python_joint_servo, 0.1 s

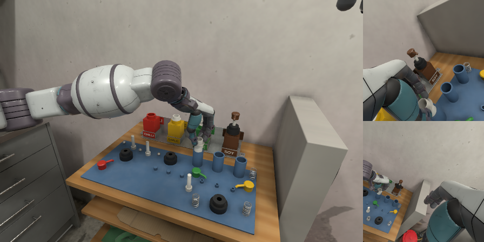R joints 131 70 -53 122 -88 108 -130, 520 -330 509, 0 0 -100, 100 0 0, 119, tips 21 -14 152, 30 130 154, 6 130 155. L joints 98 25 -70 97 46 -76 47, 803 -70 121, 5 -1 -100, -93 35 -5, 21, tips 22 -35 153, 30 -76 154, 5 -78 155. Torso joints 451. Camera 255 -270 472, 80 40 -44, 46 -89 2
right.servo_j([2.279, 1.218, -0.917, 2.129, -1.532, 1.880, -2.267])
right.gripper.move(0.119)
right.move_thumb(0.021, -0.014, 0.152)
right.move_index(0.030, 0.130, 0.154)
right.move_middle(0.006, 0.130, 0.155)
left.servo_j([1.705, 0.433, -1.225, 1.701, 0.794, -1.325, 0.825])
left.gripper.move(0.021)
left.move_thumb(0.022, -0.035, 0.153)
left.move_index(0.030, -0.076, 0.154)
left.move_middle(0.005, -0.078, 0.155)
torso.move(0.451)

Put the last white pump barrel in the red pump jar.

right.servo_j([2.283, 1.217, -0.914, 2.127, -1.530, 1.883, -2.267])
left.servo_j([1.742, 0.432, -1.215, 1.707, 0.828, -1.352, 0.823])
left.gripper.move(0.007)
left.move_thumb(0.023, -0.048, 0.150)
left.move_index(0.030, -0.069, 0.152)
left.move_middle(0.006, -0.070, 0.153)
torso.move(0.450)
